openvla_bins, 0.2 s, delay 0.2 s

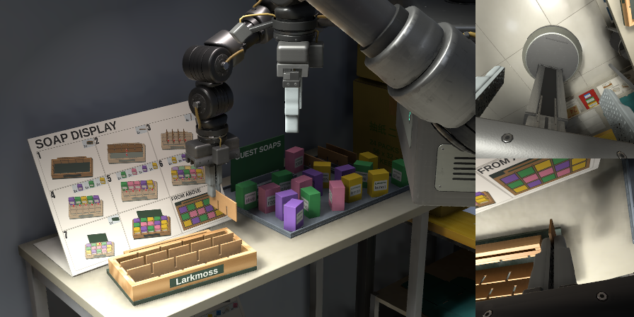R -52 70 1749, 2 93 36, 85 -21 49, 2. L 89 -73 1260, 2 93 36, 11 -36 93, 110. Base. Camera 821, -2 -93 -36

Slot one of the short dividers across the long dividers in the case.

97 141 97 130 131 129 0 128 128 128 128 128 128 255 128 128 128
